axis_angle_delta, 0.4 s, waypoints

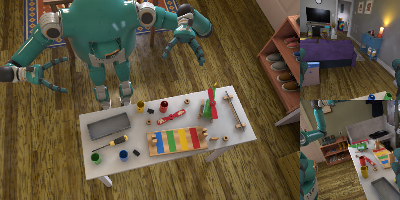R 342 -204 376, 14 99 -10, 97 -16 -20, 126, tips 0 -75 146, 12 74 147, -12 74 147. L 462 284 528, 95 -32 -5, -32 -95 7, 126, tips 0 75 145, 12 -74 147, -12 -74 147. Base. Camera 945 -8 1238, -42 15 -90, 23 97 6

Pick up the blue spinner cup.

right position: 0.3 0.0 0.1; rotation: 0.02 0.96 -0.29 1.3
left position: 0.7 0.0 -0.1; rotation: 0.17 0.99 0.01 1.2
